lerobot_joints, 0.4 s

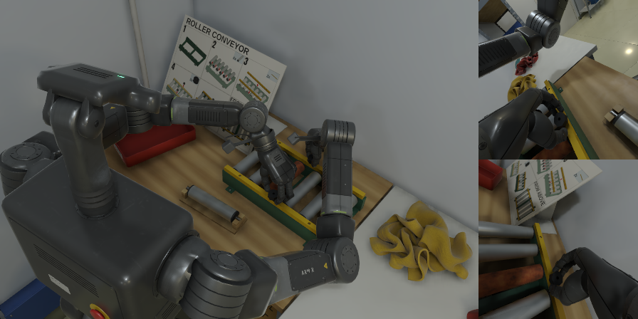R joints 56 22 -35 76 49 -75 -9, 619 -144 83, 0 -1 -100, 80 60 0, 20, tips 16 31 124, 23 67 125, 5 65 125, -9 40 58, -21 40 53. L joints 79 8 -82 75 100 -65 -45, 446 -111 84, 0 1 -100, 27 96 1, 31, tips 14 -24 124, 24 -70 126, 6 -69 125, -10 -40 61, -21 -39 56. Torso joints 276. Base. Camera -247 -435 1026, 58 36 -73, 54 -84 1
{"right_j1.pos": 55.8, "right_j2.pos": 22.0, "right_j3.pos": -34.9, "right_j4.pos": 76.2, "right_j5.pos": 49.3, "right_j6.pos": -75.4, "right_j7.pos": -9.2, "right_grip.pos": 21, "right_thumb_x.pos": 15.8, "right_thumb_y.pos": 30.5, "right_thumb_z.pos": 123.9, "right_index_x.pos": 23.4, "right_index_y.pos": 66.6, "right_index_z.pos": 125.3, "right_middle_x.pos": 5.0, "right_middle_y.pos": 64.7, "right_middle_z.pos": 125.0, "right_ring_x.pos": -9.4, "right_ring_y.pos": 39.7, "right_ring_z.pos": 58.5, "right_little_x.pos": -21.1, "right_little_y.pos": 39.6, "right_little_z.pos": 53.0, "left_j1.pos": 78.6, "left_j2.pos": 8.5, "left_j3.pos": -81.7, "left_j4.pos": 75.3, "left_j5.pos": 99.7, "left_j6.pos": -64.7, "left_j7.pos": -45.3, "left_grip.pos": 32, "left_thumb_x.pos": 13.7, "left_thumb_y.pos": -24.1, "left_thumb_z.pos": 123.9, "left_index_x.pos": 24.3, "left_index_y.pos": -69.9, "left_index_z.pos": 125.7, "left_middle_x.pos": 6.1, "left_middle_y.pos": -69.4, "left_middle_z.pos": 124.7, "left_ring_x.pos": -9.7, "left_ring_y.pos": -39.9, "left_ring_z.pos": 61.2, "left_little_x.pos": -21.0, "left_little_y.pos": -39.4, "left_little_z.pos": 55.7, "t1.pos": 275.7, "forward.pos": 0.0, "left.pos": 0.0, "turn_left.pos": 0.0}

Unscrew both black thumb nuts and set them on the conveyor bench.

{"right_j1.pos": 68.7, "right_j2.pos": 15.8, "right_j3.pos": -36.6, "right_j4.pos": 45.2, "right_j5.pos": 74.2, "right_j6.pos": -86.9, "right_j7.pos": -66.9, "right_grip.pos": 5, "right_thumb_x.pos": 16.5, "right_thumb_y.pos": 51.6, "right_thumb_z.pos": 116.9, "right_index_x.pos": 22.4, "right_index_y.pos": 54.5, "right_index_z.pos": 122.2, "right_middle_x.pos": 6.0, "right_middle_y.pos": 54.7, "right_middle_z.pos": 121.0, "right_ring_x.pos": -10.5, "right_ring_y.pos": 41.3, "right_ring_z.pos": 56.9, "right_little_x.pos": -21.0, "right_little_y.pos": 40.3, "right_little_z.pos": 52.0, "left_j1.pos": 82.2, "left_j2.pos": -9.4, "left_j3.pos": -83.5, "left_j4.pos": 42.5, "left_j5.pos": 113.3, "left_j6.pos": -93.8, "left_j7.pos": -99.2, "left_grip.pos": 10, "left_thumb_x.pos": 14.6, "left_thumb_y.pos": -30.6, "left_thumb_z.pos": 124.7, "left_index_x.pos": 23.6, "left_index_y.pos": -62.8, "left_index_z.pos": 125.8, "left_middle_x.pos": 6.0, "left_middle_y.pos": -64.4, "left_middle_z.pos": 125.5, "left_ring_x.pos": -9.7, "left_ring_y.pos": -39.9, "left_ring_z.pos": 66.2, "left_little_x.pos": -21.1, "left_little_y.pos": -38.9, "left_little_z.pos": 59.7, "t1.pos": 276.5, "forward.pos": 0.0, "left.pos": 0.0, "turn_left.pos": 0.0}
